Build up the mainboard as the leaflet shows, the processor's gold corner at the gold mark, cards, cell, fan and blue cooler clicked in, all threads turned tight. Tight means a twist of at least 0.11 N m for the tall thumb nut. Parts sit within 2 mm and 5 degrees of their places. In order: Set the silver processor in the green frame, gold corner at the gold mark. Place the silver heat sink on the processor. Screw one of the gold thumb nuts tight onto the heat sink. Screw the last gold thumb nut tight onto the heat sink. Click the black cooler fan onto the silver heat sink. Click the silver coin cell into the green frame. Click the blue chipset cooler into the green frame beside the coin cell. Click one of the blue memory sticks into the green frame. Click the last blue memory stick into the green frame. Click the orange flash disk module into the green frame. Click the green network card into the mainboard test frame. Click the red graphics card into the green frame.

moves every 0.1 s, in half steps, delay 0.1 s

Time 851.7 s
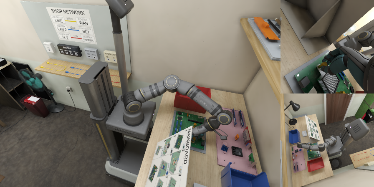C544 R573691353500600500400500500010t512527604i521549605m505550605e543633408

R500498500500386500500t500498500i500502500m500502500
R500498498500378500500t500498500i500502500m500503500
R500498498500374500500t500498500i500502500m500503500
R500498498500374500500i500503500e416432545
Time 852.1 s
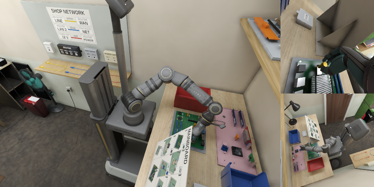C544 R573691353500600500421500438015t512525604i521552605m505552605e535625421

R500500498500374500500
R500500498500374500500m501501500
R500500498500374500500i499501500
R500500498500376500500
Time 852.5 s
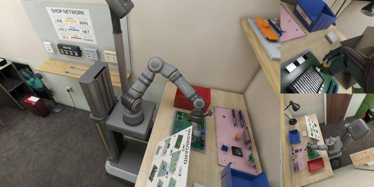C544 R573691353500600501491500400018t512524604i521555605m505555605e519611425

R500500500500382498500t501503500i499497500m500498500
R502500500500414498500t501505500i500495500m500495500
Ri500495500
R501498498500514500500t500499500i500494500m500495500
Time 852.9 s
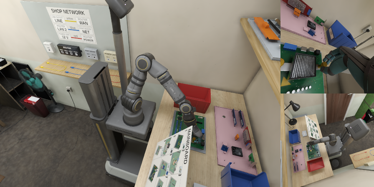C544 R573691353500600500555501417016t512525604i520554606m505554605e504598410

R502500500500558500500i500494500m500495500
R502500500500594500500t500502500i500498500m500499500
R500500500500614500500t501509498i499497499m500498499
R500500500500624500500t502515496i498495498m499495497
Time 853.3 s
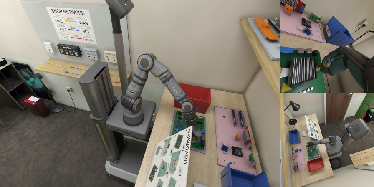C544 R573691353500600500537500407012t512524605i521548606m506550606e509603418

R500500500500626500500t502518494i498493497m499493496
R500500500500624500500
R500500500500624500500i499491496m500492496
R500500498500624500500
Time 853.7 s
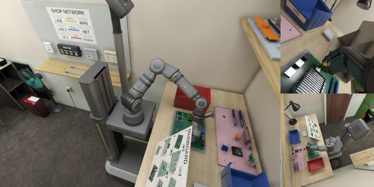C544 R573691353501600500459500409009t512528604i520549606m505550605e526618427

R500500498500626502500m500491496
R500500498502624501500
R500500498502618500500
R500500498500586500500
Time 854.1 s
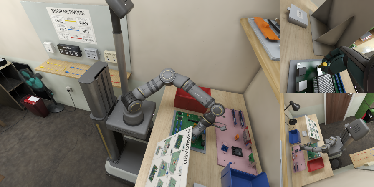C544 R573691353500600499406500467009t512528604i521548605m505550605e540631416

R500500500500548500500
R500498500502518500500t504516495i497492497
hold
hold
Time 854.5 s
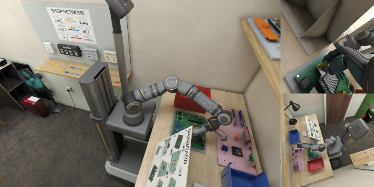C544 R573691353500600500400500506009t512528604i521548605m505550605e544634407

hold
R500500500t501508498i499495499m500495499
Rt499500500i500499500m500499500
R500502498t500499500i500501500m500501500
Rt500499499i500501499m500502499
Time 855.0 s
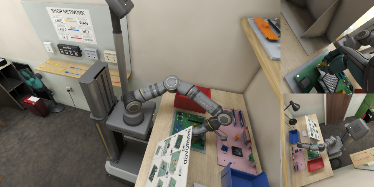C544 R573691353500600500400500506011t512527605i521550606m506551606e543634407

Rt500498499i500502499m500502499
Rt500497500i500503500m500503500
Rt500497500i500504500m500503500
hold
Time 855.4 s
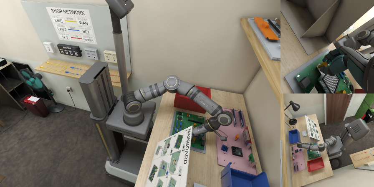C544 R573691353500600500400500506017t512524604i521552605m505554605e544634407

R500498500500484500500i499502500
R500498500500454500500t501500500
R500500500500420498500
R500498498500394498500
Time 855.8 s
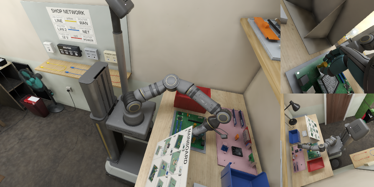C544 R573691353500600500400500495020t512523604i520555605m506555605e543633410

R498498499498380500500
R500498498498374500500
R500498500498374500500
R500498500500374500500
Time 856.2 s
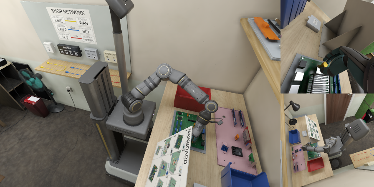C544 R573691353500600500436500424020t513523604i520555605m506555605e533624423

R500500498500374500500
R500500498498376500500
R500500498498376500500
R500500500500376500500
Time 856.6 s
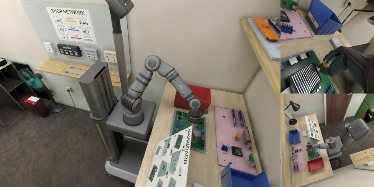C544 R573691353500600500511500401020t513523604i520555605m506555605e517609424

R500500498500396498500t500504500i500495500m500495500
R501500498500434498500
R501498498500486498500t500504500i500494500m500495500
R502498500500538500500t500499500i500494500m500495500
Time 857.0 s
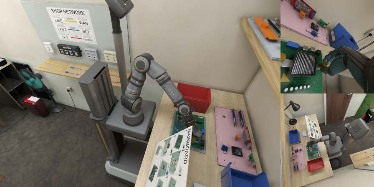C544 R573691353500600500564500423013t513526604i520551606m506551605e503598409

R502500500500578500500i500499500m500495500
R502500500500606500500t500503499i499497499m500499499
R502500500500620500500t501511498i499495498m499497498
R500500500500624500500t502516495i499493497m499494496
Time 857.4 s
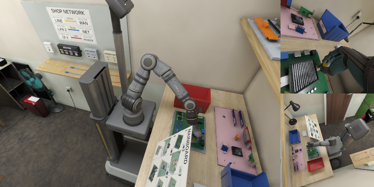C544 R573691353500600500528500404013t513524604i520549606m506549606e511605421

R500500500500624500500t502516495i498492497
R500500500500624500500t502516495i498492497m500492496
R500500498500624500500
R500500498500624500500t503515495m500492497
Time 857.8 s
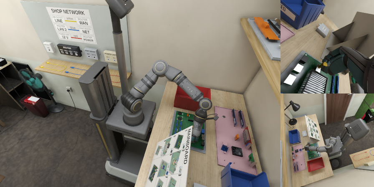C544 R573691353500600499442500419009t512527604i520549605m505550605e528620427

R500500498502626500500
R500500498502626500500
R500500498502604500500
R500500498502566500500
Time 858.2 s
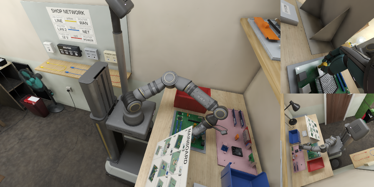C544 R573691353500600499401500486009t512527604i520549605m506550605e541631414

R500500498502514500500t501507498i499496499m500496498
R500500500500462500500t500501500i500500501m500499500
R500500500500420500500t500499500i500501500m500501500
R502500500500394498500t500499500i500501499m500502500e460464580
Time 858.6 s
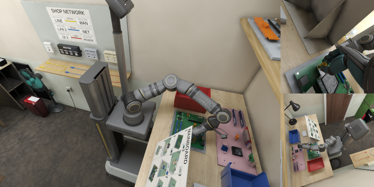C544 R573691353500600500401500489011t513526604i521550606m506550605e543633410

R501498498500380500500t499498500i500502499m500503500
R499496496500372500500t499497500i500502500m500503500
R500496498500370500500t500498500i500502500m500503500
R500498498500370500500t500500499
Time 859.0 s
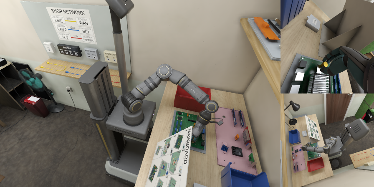C544 R573691353500600500434500424017t512524604i521553606m506554605e534625424

R500498498498372500500t500501500i499502500
R498500499498374500500t500500501
R498500499500374500500t500499501
R500502498500374500500
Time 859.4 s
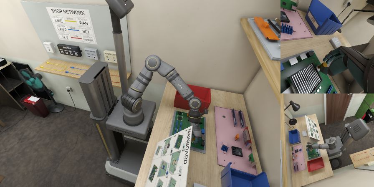C544 R573691353500600500510500401019t512524605i520555606m506555606e517610426

R500500500500396500500t500506500i500494500m500494500
R502500500500434498500
R502500500500486500500t500507500i500493500m500494500
R501500498500538500500t500503499i500497499m500499499
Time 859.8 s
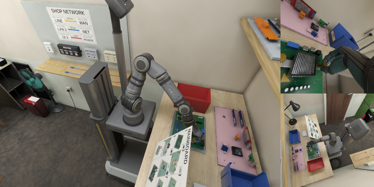C544 R573691353500600500564500423012t512526605i520551606m506551606e503598409

R502500500500578500500t501509497i499496498m499497498
R502498500500606500500t502515495i499494497m499494497
R501498498500620500500t502514496m500495498
R501500498500624500500t503515495i499494498m500494498
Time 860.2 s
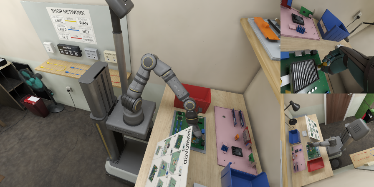C544 R573691353500600500518500402010t511527605i520549605m505550605e512605421

R501500498500626500500t503516494i498493498m500494497
R500500498500626500500t504518494m499493497
R500500498500626500500t504517494i498492497
R500500498500626500500
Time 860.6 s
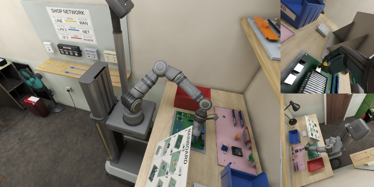C544 R573691353501600500442500419009t511528605i520549606m505550605e528621427

R500500498500626500500
R500500498502626500500
R500498498502604501500
R500498498502566501500
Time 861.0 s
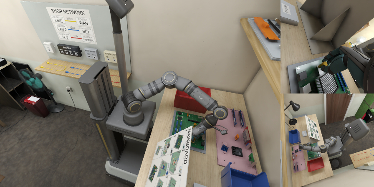C544 R573691353500600499401500486009t512528604i520550605m505550605e541632415

R498498499502530500500
Rt503512497i499494498m500495498
hold
R500498498500500500500t503512496
